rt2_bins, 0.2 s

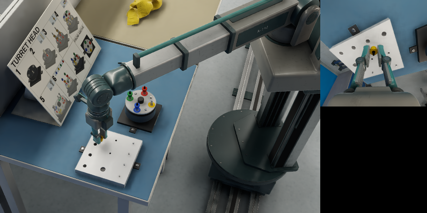R 736 341 860, 0 0 -100, -74 -68 0, 17. Camera 724 1187 2065, -13 -62 -78, -99 12 7

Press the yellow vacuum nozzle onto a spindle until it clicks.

0 120 124 160 128 128 128 255
